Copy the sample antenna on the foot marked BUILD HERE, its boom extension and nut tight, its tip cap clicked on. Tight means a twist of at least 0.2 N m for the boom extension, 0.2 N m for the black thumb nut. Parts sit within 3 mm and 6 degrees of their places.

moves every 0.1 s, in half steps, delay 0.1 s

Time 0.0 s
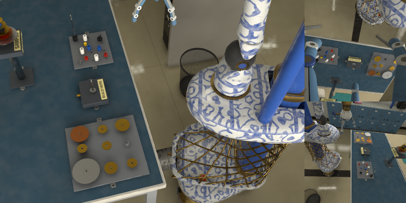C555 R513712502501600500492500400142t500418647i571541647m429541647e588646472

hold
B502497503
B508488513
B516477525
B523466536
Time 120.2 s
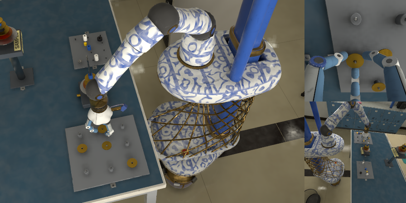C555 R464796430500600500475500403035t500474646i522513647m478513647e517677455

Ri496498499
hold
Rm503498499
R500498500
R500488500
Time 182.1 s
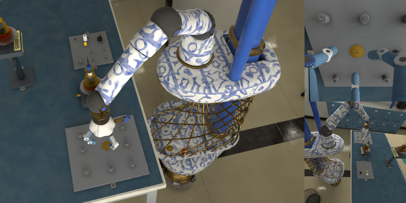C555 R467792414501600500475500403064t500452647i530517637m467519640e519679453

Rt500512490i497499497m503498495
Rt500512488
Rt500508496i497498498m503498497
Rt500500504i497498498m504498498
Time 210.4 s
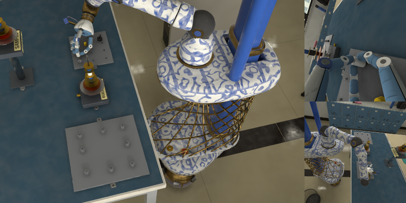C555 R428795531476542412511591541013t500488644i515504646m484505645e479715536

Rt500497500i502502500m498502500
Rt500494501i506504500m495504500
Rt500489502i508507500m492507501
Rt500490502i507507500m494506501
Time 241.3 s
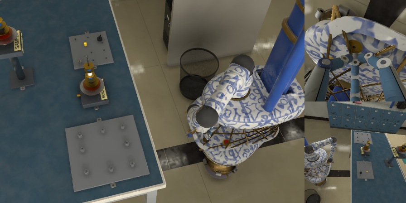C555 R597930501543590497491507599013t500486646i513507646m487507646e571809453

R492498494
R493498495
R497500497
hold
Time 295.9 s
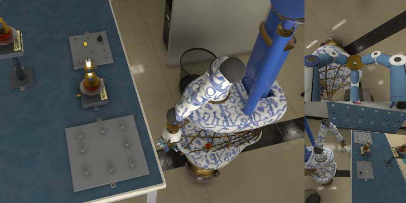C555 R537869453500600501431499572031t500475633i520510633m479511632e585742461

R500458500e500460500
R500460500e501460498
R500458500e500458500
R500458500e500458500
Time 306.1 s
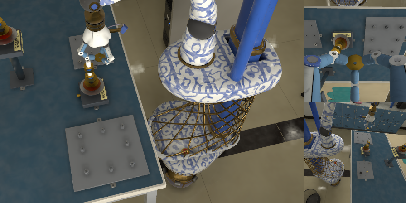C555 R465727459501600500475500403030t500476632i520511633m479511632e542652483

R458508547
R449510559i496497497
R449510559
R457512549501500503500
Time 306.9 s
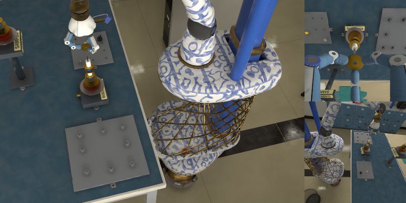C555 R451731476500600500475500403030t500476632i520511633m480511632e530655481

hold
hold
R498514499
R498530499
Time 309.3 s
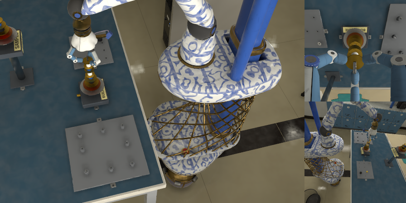C555 R450750476500600500474500403036t500473632i523512633m477512632e527659477

R500496500
R500482500
R499466502i497499500m502499500
R499450506t500506500i495498500m504497500
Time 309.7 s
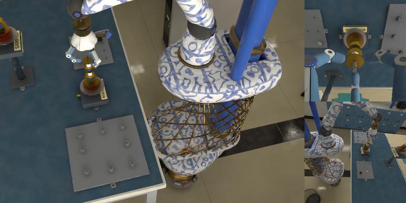C555 R450748476500600500474500403044t500469632i526515633m474515633e527658478

R496446514t500509500
R487462529t500506500i495497500m504498500
R478490547t500503500m504498500e481506505
R471522564t500498500i499499499m502499499e467514501
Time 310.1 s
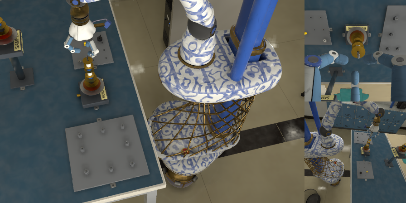C555 R449738480500600500474500403033t500477632i522513633m478512633e528656481

R467546573t500501499i496498498m504498498e456520505
R467560573t500499500i499500500m501500500e452524506
R468568569t500501499i497498499m502499499e449526507
R472574566t500501501i500500501m500500501e447530508
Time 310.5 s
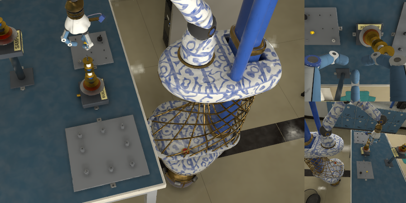C555 R442747494500600500474500403028t500477632i518511632m482511631e519661482

R473578563t500501500i499499500m501499500e446534510
R476582557t500503499i496498498m504498498e447536512
R475584553t500501501i501500501m500500501e446540514
R477586549t500500501i502501501e447544517
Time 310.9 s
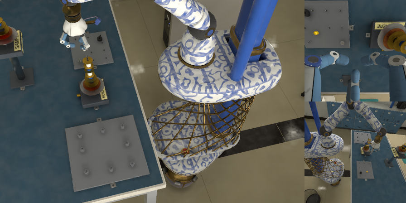C555 R436764508501600500474500403025t500478632i517510632m483510631e507668484

R481586544e452544516
R485586535e455544513
R490580524e462540512
R495560513e475530509
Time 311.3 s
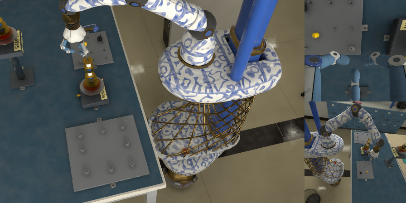C555 R432783517501600500474500403026t500478633i518511632m482510633e495679488

R498538506e486518503
R499516502
R500504500
hold
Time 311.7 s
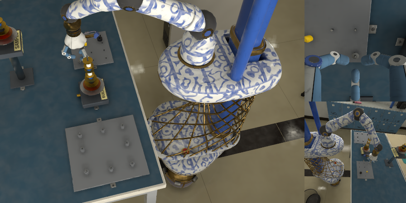C555 R431792519500600500474500403027t500478633i519511633m482510633e491683489

hold
R501510498
R501522498
R500528500
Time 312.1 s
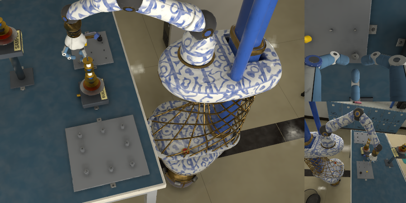C555 R432794519500600500474500403027t500478633i519511633m482510633e491684489

R500526500
R500522500
R500516500
hold
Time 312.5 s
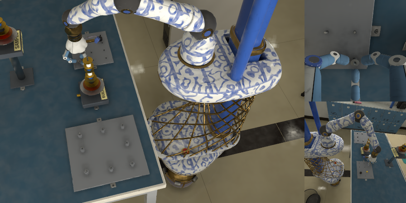C555 R432799519500600500474500403027t500478633i519511633m482510633e489687489

hold
Rt500503500i498499500m503498500
R500500500t500506500i496498500m504497500
Ri496498500m505497500
Rt500504500i496498500m505497500
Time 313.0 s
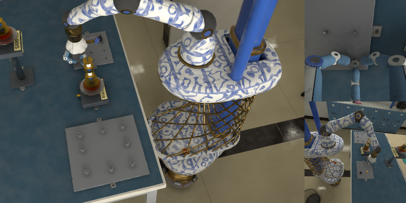C555 R431800519500600500474500403022t500481633i517510633m484509633e489687489

Rt500504500i496497500m505497500
Rt500504500i496497500m505497500
Rt500499500i496497500m500500499
Rt500501498i498499498m503498497
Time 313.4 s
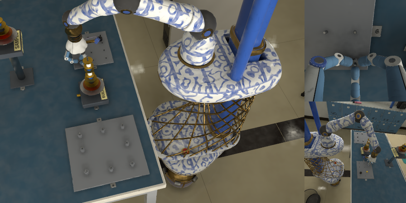C555 R431800519500600500474500403012t500486633i513507633m488507634e489687489

Rt500503497i496498496m506497495
Rt500503498i498499498m504498498
Ri498499499
Ri499499499
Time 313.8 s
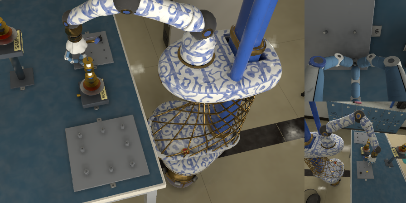C555 R431800519500600500474500403010t500486632i511507632m490506632e489687489

Ri498498498m502497498
Rt500502499m503497498
hold
R500500500
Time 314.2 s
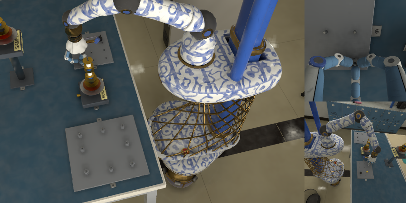C555 R431800519500600500474500403010t500486632i511507632m490506632e489687489

R500488500m502497498
R500474500
R501454498i499498499m501497499
R504438495
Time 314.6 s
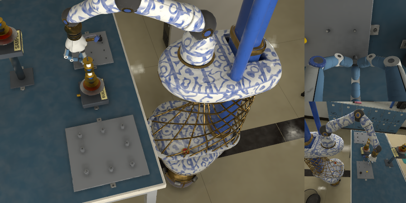C555 R431796519500600500474500403010t500486632i511507632m490506632e490685489

R507416488e536458487
R510400481e545454482
R513394469e551450483
R516398461i498498498m502496498e554450486
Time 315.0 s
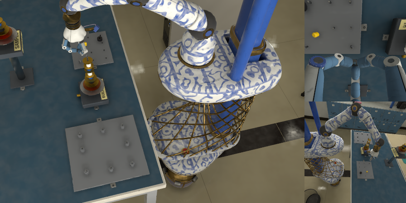C555 R433777515500600500474500403010t500486632i511507632m490506632e497676487

R522402453e556454485
R526406444
R529414436
R531418428
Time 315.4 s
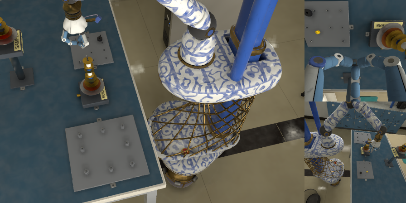C555 R438756504499600500474500403010t500486632i511507632m490506632e510666484

R533424423
R536432420
R536446420e549480488
R535460424e540486487
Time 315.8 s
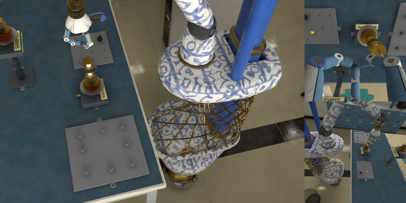C555 R446740488499600500474500403010t500485632i511507632m490506632e523658482

R525484441e525494491
R516502463e511498494
R507506483i499498499m501496499e504500495
R502502494498500499500i500498499m501497499
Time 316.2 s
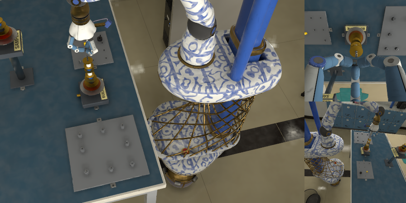C555 R450737477500600501474501403010t500485632i511507632m490506632e530656480

hold
hold
R498514499
R498526499
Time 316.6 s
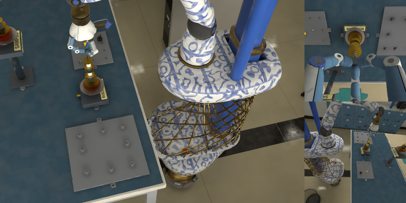C555 R451737476500600500474500403010t500485632i511506632m490506632e530656480

R500526500
R500518500
R500512500
R500510500
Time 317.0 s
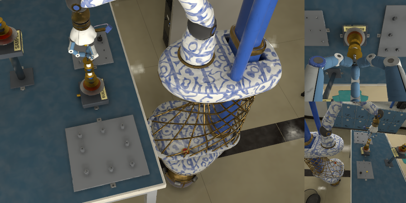C555 R450742476500600500474500403010t500485632i511506632m490506632e529657479

R500506500
hold
Ri499497499
Rt500503499
R502500501
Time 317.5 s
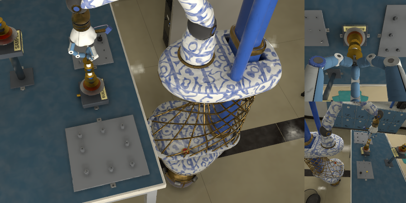C555 R450743476500600500474500403010t500485632i511506632m490506632e528657479

R502490501
R501478503i499497498
R501470503
R499472502t500502499i500498499
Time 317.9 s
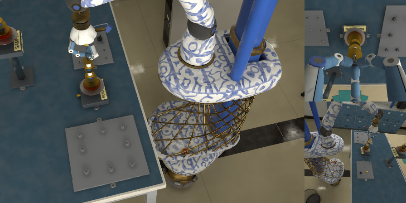C555 R450741476500600500474500403010t500485632i511506632m490506632e529657479

R500484500
R500494500
hold
hold
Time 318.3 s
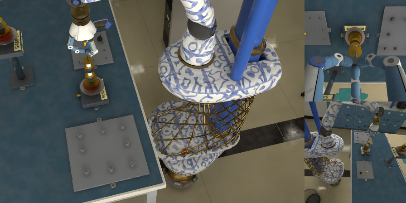C555 R450737476500600500474500403010t500485632i511506632m490506632e530656480

R500514500
R499526497
R499526497
R500518500
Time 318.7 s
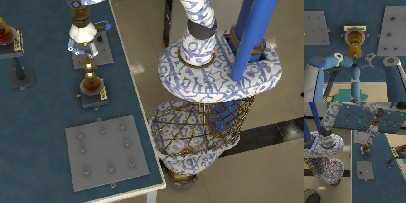C555 R450739476500600500474500403010t500485632i511506632m490506632e529657480

R500514500
R500510500
R500506500
hold
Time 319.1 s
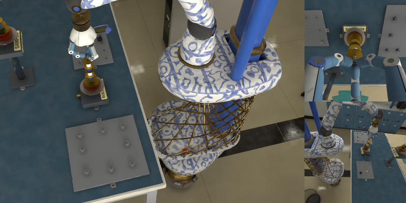C555 R450743476500600500474500403010t500485632i511506632m490506632e528657479

Rt500503498i499498498
hold
R502502501i500498499
R502512501
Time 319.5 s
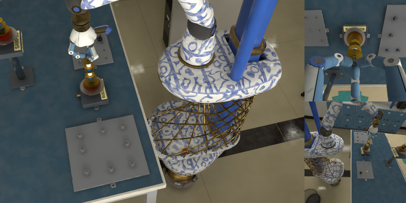C555 R450744476500600500474500403010t500485632i511506632m490506632e528657479

R500524500e495508487
R500526500i499497499
R500520500i499498499
R502510501t500501500i500499500m500499500
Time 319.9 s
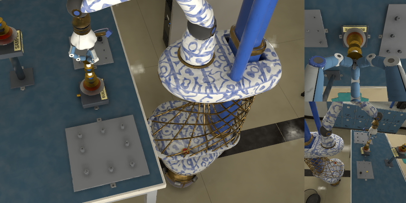C555 R450748476500600500474500403010t500485632i511506632m490506632e527659477

Rt500499500i500501500m499500500
Rt500498500i501501500m499501500
Rt500498500i502501500m498501500
Rt500497500i503502500m498502500
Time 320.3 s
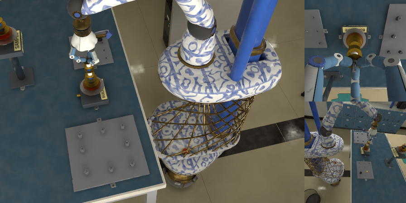C555 R450749476500600500474500403012t500484632i512507632m489506632e527659477

Rt500496500i505503500m494503500
hold
Rm496502500
hold
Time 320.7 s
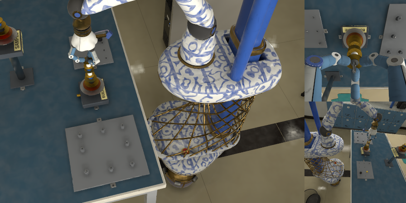C555 R450749476500600500474500403021t500480632i516509632m485509632e527659477

Ri501500501
Ri501500501
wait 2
R499482502t500495501i504503500m496503501
R499464502
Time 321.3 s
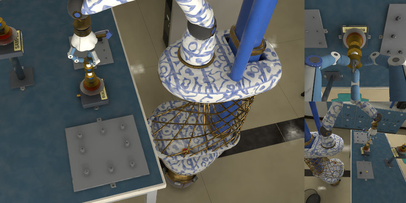C555 R450749476500600500474500403024t500480632i518510633m483510632e527659477

R502458512m496502500
R501462524500498500500t500499500
R500478552500494500500
R499500578500488500500
